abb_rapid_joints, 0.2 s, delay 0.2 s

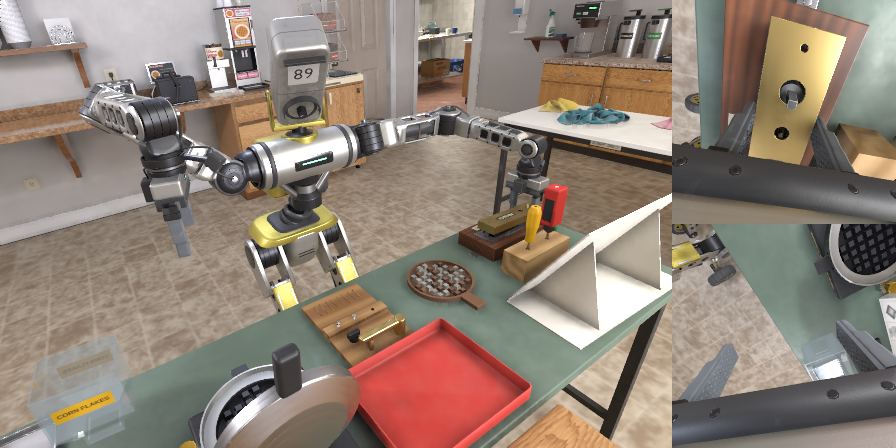R joints 7 133 4 103 -46 91 119, 330 -391 335, 0 0 -100, 96 -29 0, 110. L joints 110 86 -118 79 93 -82 82, 369 578 77, 1 0 -100, 100 0 1, 58. Torso joints 307. Base. Camera 1025 -470 671, -77 44 -47, 53 85 -8
T_ROB_R: MoveAbsJ [6.8,132.9,4.2,103.1,-45.9,90.8,119.0], vmax, fine, tool0;
T_ROB_R: g_MoveTo 110.0;
T_ROB_L: MoveAbsJ [110.3,86.4,-118.4,79.1,92.7,-81.9,82.4], vmax, fine, tool0;
T_ROB_L: g_MoveTo 57.9;
Set_torso [307.4];
Set_base [0.0,0.0,0.0];

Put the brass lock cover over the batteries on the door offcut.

T_ROB_L: MoveAbsJ [110.5,87.0,-118.1,82.8,88.9,-82.2,86.1], vmax, fine, tool0;
T_ROB_L: g_MoveTo 47.7;
Set_base [-0.2,0.0,0.0];
